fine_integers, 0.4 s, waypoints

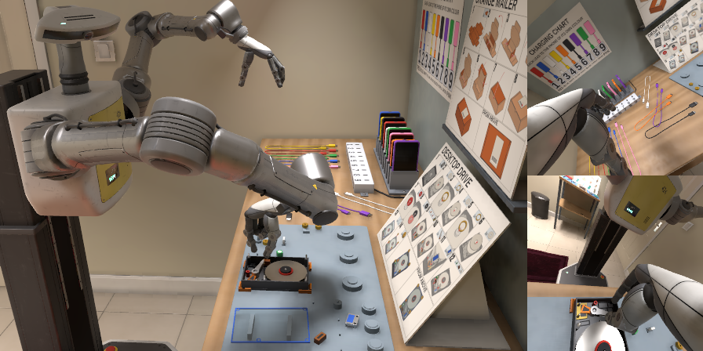R 500 -161 78, -6 -3 -100, -83 55 4, 8, tips 16 35 134, 17 71 136, 7 47 81, -11 43 71. L 451 419 335, 0 0 -100, -100 0 0, 104, tips 9 10 133, 25 -112 135, 6 -113 135, -11 -113 131. Base. Camera 605 -1133 662, -9 92 -38, 100 9 -2
49992,-16103,7840,14523,-27090,-56,796,1592,3462,13421,1650,7082,13586,708,4674,8093,-1086,4319,7113,45121,41895,33544,-22213,22203,-56,10370,877,991,13309,2488,-11247,13484,647,-11256,13531,-1137,-11329,13127,0,0,0

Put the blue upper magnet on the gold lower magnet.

49931,-16160,7891,14568,-27055,-52,3500,3000,10201,10352,2590,15088,10907,311,15944,11630,-1868,14740,11416,45133,41947,33526,-22211,22211,-21,10370,877,989,13310,2492,-11247,13484,647,-11254,13532,-1140,-11330,13127,15,-13,5
